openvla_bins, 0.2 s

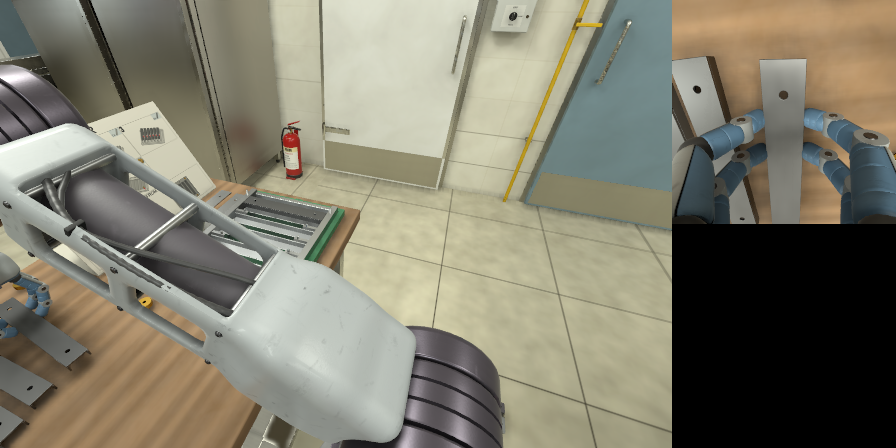R -605 177 583, 0 79 61, 44 -55 71, 30, tips 19 -23 146, 18 24 146, -18 23 146, -18 -23 146. Base. Camera 535, 0 -79 -62

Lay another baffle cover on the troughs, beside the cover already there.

139 103 120 128 128 128 31 128 128 128 128 128 128 128 128 128 128 128 128 128 128 128
